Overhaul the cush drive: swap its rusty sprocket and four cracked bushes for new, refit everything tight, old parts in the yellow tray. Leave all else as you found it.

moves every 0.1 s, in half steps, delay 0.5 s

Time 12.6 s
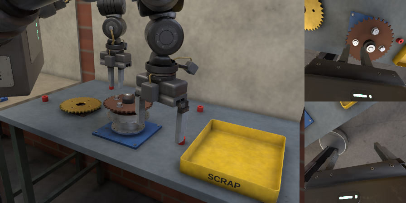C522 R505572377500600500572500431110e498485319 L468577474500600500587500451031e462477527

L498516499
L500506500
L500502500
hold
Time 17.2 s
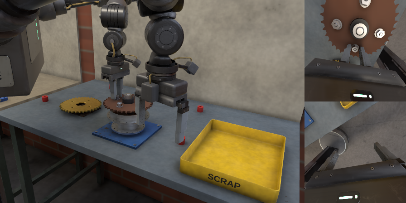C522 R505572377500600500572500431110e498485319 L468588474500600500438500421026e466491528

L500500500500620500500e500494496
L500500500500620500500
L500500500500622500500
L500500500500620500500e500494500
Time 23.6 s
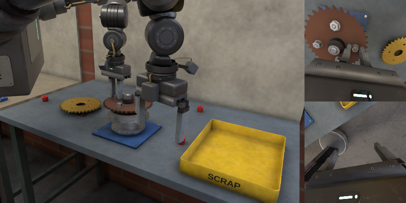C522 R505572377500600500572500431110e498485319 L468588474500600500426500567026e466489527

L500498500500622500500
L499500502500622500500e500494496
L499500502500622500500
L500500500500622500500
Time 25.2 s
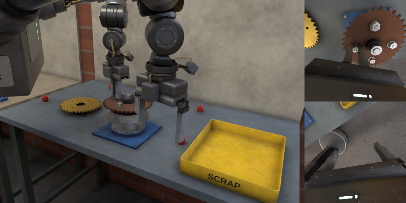C522 R505572377500600500572500431110e498485319 L468588474501600500565500424016e466485525

L498500499500380500500e501502503
L498500499500380500500
L498500499500378500500
L500500500500380500500e500502500
L500500500500380500500
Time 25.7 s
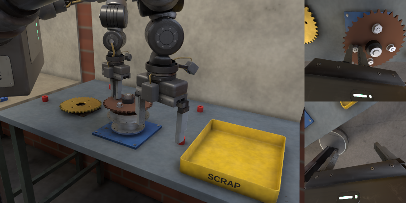C522 R505572377500600500572500431110e498485319 L468588474500600500581500441016e466486525

L500500500500380500500
L500500500500378500500
L500500500500380500500e500500500
L500500500500380500500
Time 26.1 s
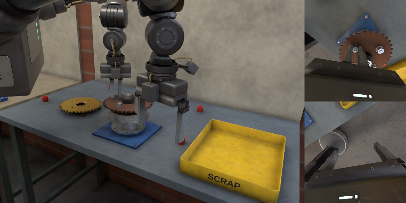C522 R505572377500600500572500431110e498485319 L468588474500600500597500523016e466487526

L500500500500380500500
L500500500500378500500
L500500500500378500500e500500500
L500500500500378500500
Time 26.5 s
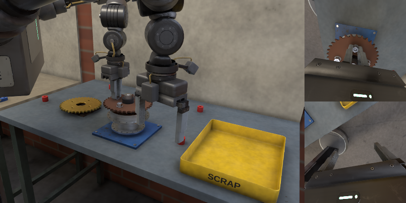C522 R505572377500600500572500431110e498485319 L468588474500600500545500589016e466488527

L500500500500378500500
L499500502500380500500
L499500502500378500500e500502500
L499500502502380501500
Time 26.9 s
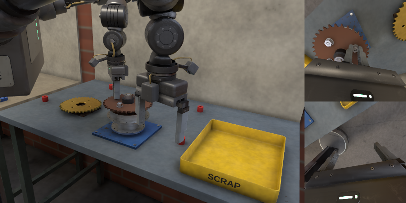C522 R505572377500600500572500431110e498485319 L468588474500600500461500592016e466489527

L499500502502380501500
L499500502500378500500e499502502
L499500502500378500500
L499500502500380500500
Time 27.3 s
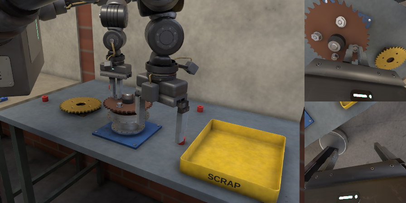C522 R505572377500600500572500431110e498485319 L468588474500600500404500529016e466489528

L497500501500388500510
L497500501500428500500
L497500501500472500500
hold
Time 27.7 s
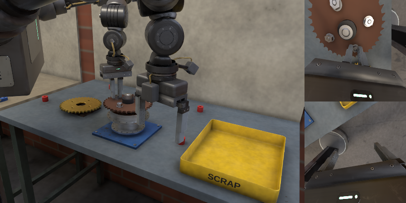C522 R505572377500600500572500431110e498485319 L468588474500600500416500445016e466490528

L501498498500508500500e501492494
L501500498500546500500e501490494
L500500500500590500500
L500500500500612500500
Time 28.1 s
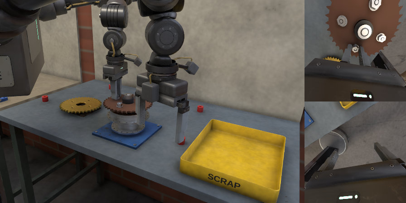C522 R505572377500600500572500431110e498485319 L468588474500600500466500406026e466491528

L500498500500616500500
L500500500500616500500e500494496
L500500500500616500500
L500500500500618500500
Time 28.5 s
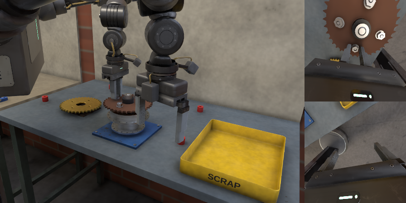C522 R505572377500600500572500431110e498485319 L468588474500600500447500415026e466490528

L500500500500616500500
L499500502500616500500e500492496
L499500502500616500500
L500500500500616500500
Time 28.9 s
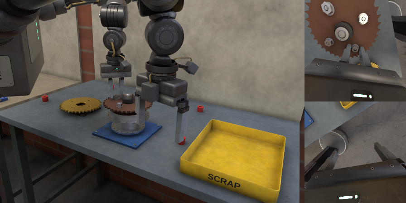C522 R505572377500600500572500431110e498485319 L468588474500600500402500482026e466490528

L499500497500616500500
L500498500500616500500e500492496
L499500502500616500500
L500500500500616500500
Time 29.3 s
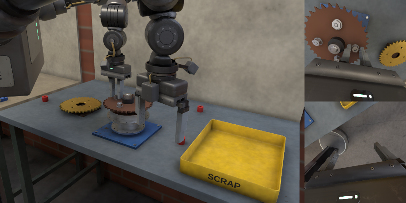C522 R505572377500600500572500431110e498485319 L468588474500600500421500561026e466489527

L500500500500616500500e500494500
L500498500498616499500
L500500500500614500500
L498500499500614500500e500492496
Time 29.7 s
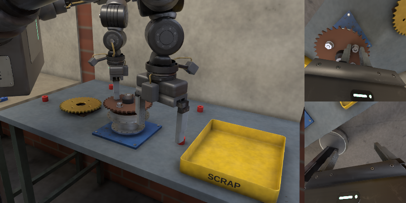C522 R505572377500600500572500431110e498485319 L468588474500600500493500600026e466488527

L500500500500608500474
L500500500500572500500
hold
hold
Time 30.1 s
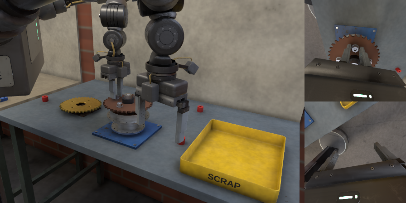C522 R505572377500600500572500431110e498485319 L468588474500600500570500572026e466487526

L500500500500492500500
L500500500500456500500
L500500500500416500500
L500500500500394500500e500502504
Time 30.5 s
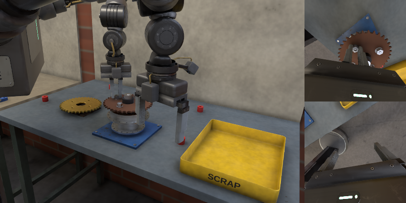C522 R505572377500600500572500431110e498485319 L468588474500600500598500518016e466486526

L500500500500390500500
L500500500500390500500
L500500500500390500500e499502502
L500500500500390500500
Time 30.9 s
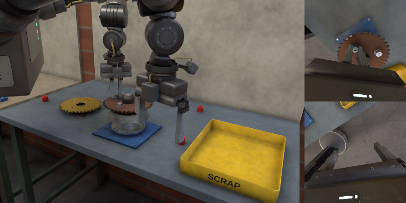C522 R505572377500600500572500431110e498485319 L468588474500600500593500538016e466486526

L500500500500388500500
L500500500500390500500e500502504
L500500500500390500500
L500500500500390500500
